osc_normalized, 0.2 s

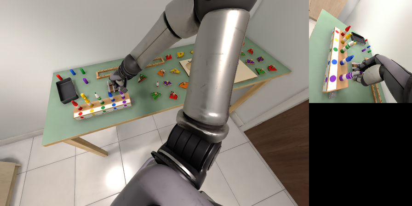R 467 -214 126, 4 -1 -100, 95 30 4, 6, tips 11 28 104, 19 46 105, 5 47 105, -8 37 47. Base. Head -48 58. Camera 96 -53 579, 35 -39 -85, -75 -66 0

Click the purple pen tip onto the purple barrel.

[-0.004, -0.004, -0.020, 0.000, 0.000, 0.000, 1.00, 0.000, 0.000, 0.000, 0.000, 0.000, 0.000, 0.000, 0.000, 0.000, 0.000, 0.000, 0.000, 0.000, 0.000, 0.000, 0.000, 0.000]
